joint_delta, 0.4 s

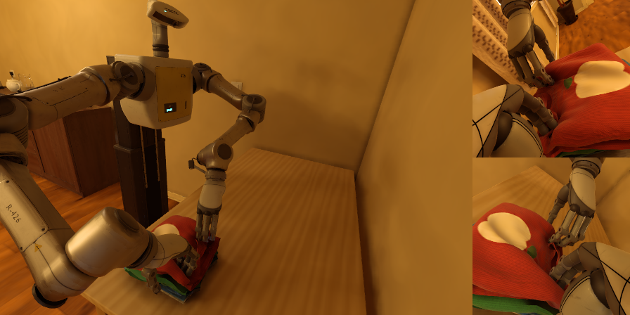R joints 29 80 -55 72 -45 64 77, 513 -501 853, 0 2 -100, 20 98 2, 54, tips 13 16 134, 24 86 136, 6 86 135, -12 86 131. L joints 81 0 -96 83 46 -41 53, 498 -325 851, 1 -1 -100, -38 92 -2, 53, tips 13 -16 134, 25 -86 136, 7 -86 136, -11 -86 131. Torso joints 743. Base. Camera 777 -768 1313, -37 84 -39, 90 43 8

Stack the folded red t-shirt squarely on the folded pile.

R500500501486504509490501t500500500i500500500m500500500r500500500 L500507501509498498501501t500501500i500500500 B500500500
